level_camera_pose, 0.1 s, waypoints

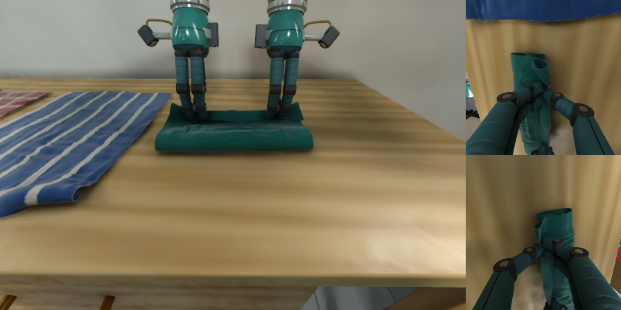R 80 148 325, -2 96 -28, -5 -29 -96, 0, tips 0 -8 146, 12 4 147, -12 5 147. L -65 145 321, 0 96 -29, 5 29 96, 0, tips 0 8 146, 12 -4 147, -12 -4 147. Base. Head 0 38. Camera 973, 0 61 79, 100 0 0
R520537331498596472495471404000t500500500i500500500m500500500 L484536330500596471505529596000t500500500i500500500m500500500 B500500500 E500500

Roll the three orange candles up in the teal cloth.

R520537333498596472495472404000t500516492i500488494m500490495 L484537332500596471505529596000t500486493i500510496m500512494 E499497
